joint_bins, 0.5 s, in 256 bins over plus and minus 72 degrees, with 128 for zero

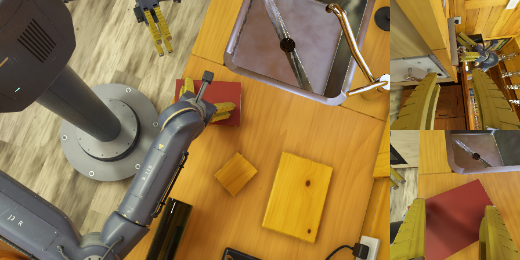R joints 72 7 -91 106 -129 66 -12, 428 226 38, -5 59 -81, 100 7 0, 110. L joints -40 -11 45 132 -96 87 -20, 230 283 13, 84 -54 0, 0 0 100, 71. Camera 545 -32 1002, -9 16 -98, 81 58 2

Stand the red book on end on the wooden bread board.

132 126 125 121 159 127 79 255 128 128 128 128 128 128 128 162
